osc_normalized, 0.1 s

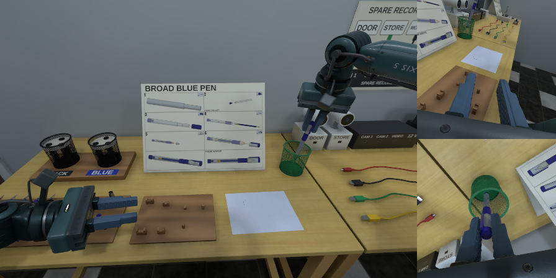R 572 -307 186, 22 -3 -98, 33 94 5, 14. L 372 147 110, 25 -95 -17, -97 -25 0, 30. Base. Camera 119 -3 439, 84 -3 -54, -4 -100 0

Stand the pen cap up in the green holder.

[-0.005, -0.002, -0.071, 0.000, 0.000, 0.000, 1.00, 0.000, 0.000, 0.000, 0.000, 0.000, 0.000, 0.46, 0.000, 0.000, 0.000]
